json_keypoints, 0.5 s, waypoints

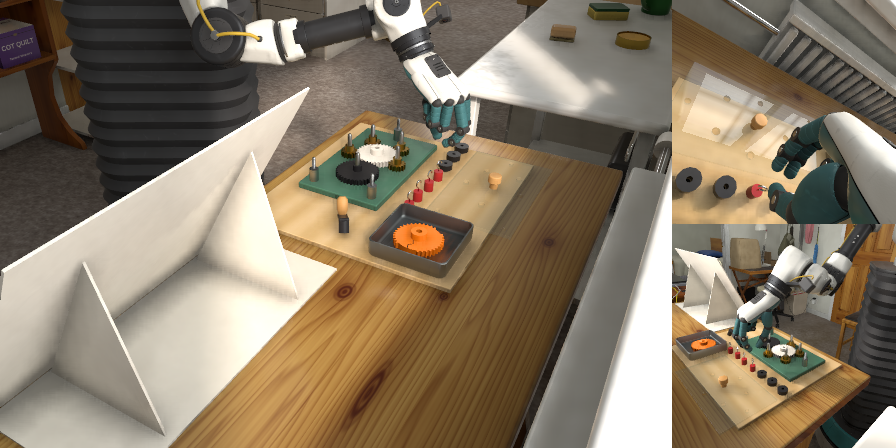R 516 -470 89, 0 0 -100, 66 -75 0, 11, tips 16 38 121, 23 64 124, 6 64 123, -10 40 65, -22 39 58. Base. Camera 305 -1421 550, 3 83 -56, 100 -3 1
{"arm": {"points": [516.1, -469.9, 209.2, 505.6, -458.0, 89.2, 526.1, -481.4, 89.1], "thumb": [16.2, 37.8, 120.8], "index": [22.8, 63.6, 123.9], "middle": [6.2, 64.3, 122.7], "ring": [-9.7, 40.0, 64.7], "little": [-21.5, 38.9, 58.4]}, "base": [0.0, 0.0, 0.000]}

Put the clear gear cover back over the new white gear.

{"arm": {"points": [599.5, -510.4, 201.9, 577.7, -495.9, 82.1, 620.6, -523.6, 81.8], "thumb": [14.8, 23.8, 124.6], "index": [23.9, 69.4, 125.8], "middle": [5.9, 71.1, 124.9], "ring": [-9.8, 40.0, 66.0], "little": [-21.4, 38.9, 59.5]}, "base": [-0.1, -0.1, 0.000]}
